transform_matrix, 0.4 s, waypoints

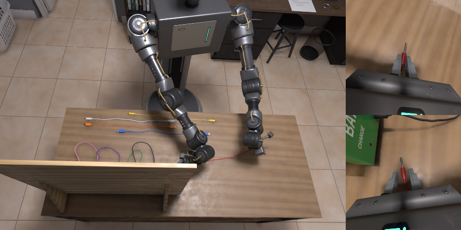R 670 -173 16, 1 -58 -82, -100 -2 0, 30. L 671 297 63, 5 57 -82, 100 -9 0, 12. Base. Camera 951 -357 1261, -43 16 -89, 23 97 7
right matrix: 0.015 -1.000 0.009 0.670 -0.817 -0.017 -0.576 -0.173 0.577 0.001 -0.817 0.016; gripper: 0.030
left matrix: 0.070 0.996 0.049 0.671 0.815 -0.086 0.573 0.297 0.575 -0.001 -0.818 0.063; gripper: 0.012
base: 0.000 0.000 0.000

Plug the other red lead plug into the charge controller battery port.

right matrix: 0.017 -1.000 0.007 0.670 -0.821 -0.018 -0.571 -0.173 0.571 0.004 -0.821 0.013; gripper: 0.000
left matrix: 0.071 0.996 0.049 0.671 0.816 -0.086 0.572 0.297 0.574 -0.001 -0.819 0.064; gripper: 0.000
base: 0.000 0.000 0.001
